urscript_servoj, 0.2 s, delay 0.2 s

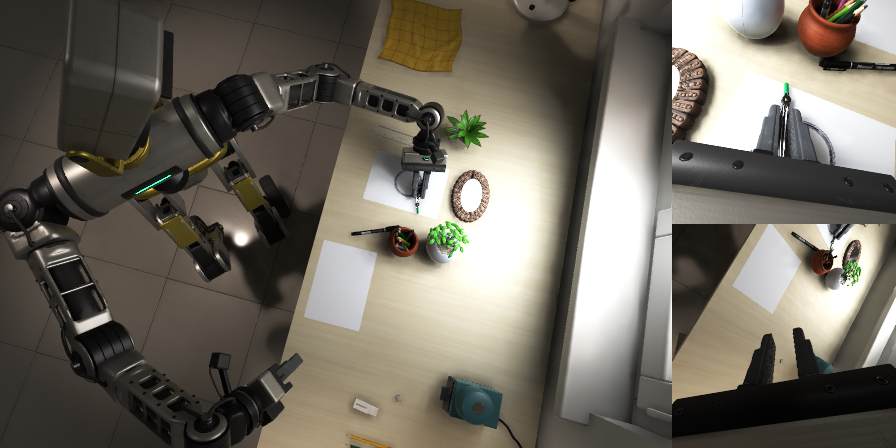R joints 86 1 -46 51 -94 98 -138, 538 59 1032, -9 58 -81, -10 80 59, 23. L joints -21 43 45 84 -89 80 -73, 344 530 767, 64 -41 -65, -57 -82 -4, 11. Torso joints 324. Camera 481 195 1803, -17 9 -98, 50 86 0
servoj([1.4939, 0.0120, -0.8006, 0.8908, -1.6357, 1.7092, -2.4033]) # right
rq_move(203) # right
servoj([-0.3682, 0.7462, 0.7927, 1.4745, -1.5469, 1.3880, -1.2821]) # left
rq_move(229) # left
set_torso([0.324])

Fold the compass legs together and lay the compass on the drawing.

servoj([1.4945, 0.0111, -0.8007, 0.8890, -1.6358, 1.7091, -2.4039]) # right
servoj([-0.3681, 0.7448, 0.7918, 1.4735, -1.5478, 1.3868, -1.2834]) # left
rq_move(194) # left
